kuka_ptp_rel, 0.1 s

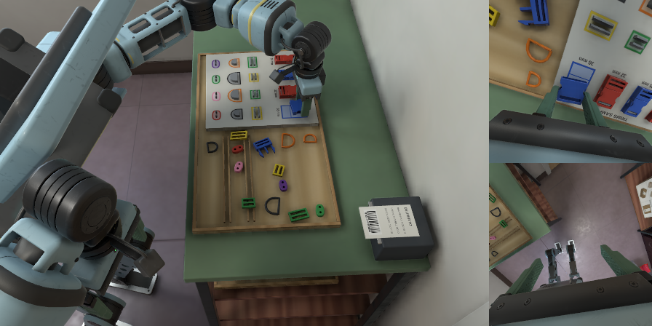R joints 161 39 -83 106 -52 110 -105, 396 -173 311, 0 0 -100, 0 -100 0, 110. L joints 134 62 -97 83 -85 92 -134, 561 448 60, 0 -1 -100, -43 90 0, 45. Torso joints 294. Base. Camera 641 -337 907, -17 55 -82, 96 27 -2

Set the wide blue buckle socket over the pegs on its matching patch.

L: PTP_REL {A1 -0.17, A2 0.35, A3 0.07, A4 0.20, A5 -0.27, A6 -0.22, A7 -1.78}
L: GRIP(34.8)
